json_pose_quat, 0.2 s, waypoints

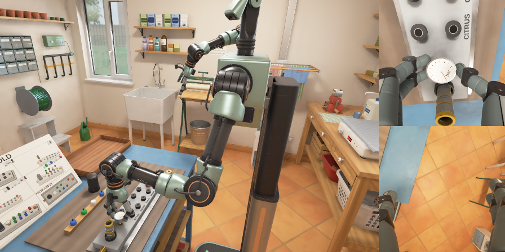R 433 -369 444, 41 -15 -90, 32 -90 29, 126, tips 0 -75 146, 12 74 147, -12 74 147. L 434 357 84, -1 0 -100, -99 14 1, 33, tips 0 26 145, 12 -24 147, -12 -25 146. Base. Camera 14 901 745, 25 -89 -39, -96 -28 3
{"right": {"position": [0.433, -0.369, 0.444], "rotation": [0.116, 0.956, 0.192, 0.190], "gripper": 0.126, "thumb": [0.000, -0.075, 0.146], "index": [0.012, 0.074, 0.147], "middle": [-0.012, 0.074, 0.147]}, "left": {"position": [0.434, 0.357, 0.084], "rotation": [0.003, 0.655, -0.756, -0.001], "gripper": 0.033, "thumb": [0.000, 0.026, 0.145], "index": [0.012, -0.024, 0.147], "middle": [-0.012, -0.025, 0.146]}, "base": [0.000, 0.000, 0.000]}

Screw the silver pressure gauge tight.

{"left": {"position": [0.435, 0.358, 0.085], "rotation": [0.002, 0.452, -0.892, 0.002], "gripper": 0.019, "thumb": [0.000, 0.010, 0.140], "index": [0.012, -0.010, 0.143], "middle": [-0.012, -0.012, 0.142]}}
